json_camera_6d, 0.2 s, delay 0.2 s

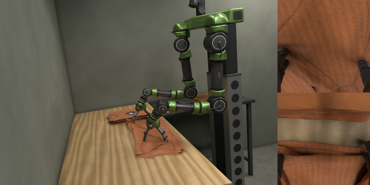R 29 229 2000, 12 97 19, 94 -17 29, 126, tips 0 -84 141, 12 83 143, -12 82 143. L 106 305 1578, 12 97 20, -94 5 34, 126, tips 0 75 145, 12 -73 147, -12 -74 146. Base. Camera 646, -12 -97 -20
{"right": {"position": [0.029, 0.229, 2.000], "rotation": [-0.312, -0.148, 0.939, 0.943, -0.170, 0.286], "gripper": 0.126, "thumb": [0.000, -0.084, 0.141], "index": [0.012, 0.083, 0.143], "middle": [-0.012, 0.082, 0.143]}, "left": {"position": [0.106, 0.305, 1.578], "rotation": [-0.320, 0.231, -0.919, -0.939, 0.050, 0.340], "gripper": 0.126, "thumb": [0.000, 0.075, 0.145], "index": [0.012, -0.073, 0.147], "middle": [-0.012, -0.074, 0.146]}, "base": [0.000, 0.000, 0.000]}

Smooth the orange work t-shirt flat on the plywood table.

{"right": {"position": [0.025, 0.218, 2.011], "rotation": [-0.301, -0.152, 0.941, 0.946, -0.169, 0.275], "gripper": 0.126, "thumb": [0.000, -0.084, 0.141], "index": [0.012, 0.083, 0.142], "middle": [-0.012, 0.082, 0.143]}, "left": {"position": [0.107, 0.307, 1.578], "rotation": [-0.318, 0.232, -0.919, -0.940, 0.047, 0.337], "gripper": 0.126, "thumb": [0.000, 0.074, 0.146], "index": [0.012, -0.070, 0.148], "middle": [-0.012, -0.074, 0.146]}, "base": [0.000, 0.000, 0.000]}
